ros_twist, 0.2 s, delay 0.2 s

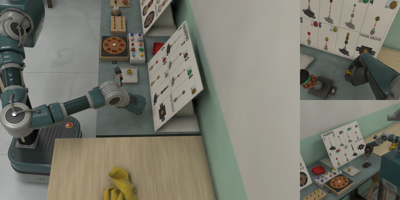R 543 -232 49, -9 43 -90, 100 6 -7, 5, tips 15 33 124, 15 62 126, 7 43 68, -10 41 60, -21 40 55. Base. Camera 560 -1099 1069, 4 66 -75, 100 4 8

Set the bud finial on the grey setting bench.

twist: {linear: {x: 0.050, y: 0.006, z: 0.003}, angular: {x: -0.69, y: 0.12, z: -0.23}}
gripper: {position: 0.000}
thumb: {thumb_x: 0.000, thumb_y: 0.010, thumb_z: -0.001}
index: {index_x: 0.000, index_y: -0.011, index_z: -0.001}
middle: {middle_x: 0.001, middle_y: 0.005, middle_z: -0.014}
ring: {ring_x: 0.000, ring_y: 0.000, ring_z: 0.000}
little: {little_x: -0.003, little_y: 0.005, little_z: -0.005}
cmd_vel: {linear: {x: 0.000, y: 0.000}, angular: {z: 0.00}}
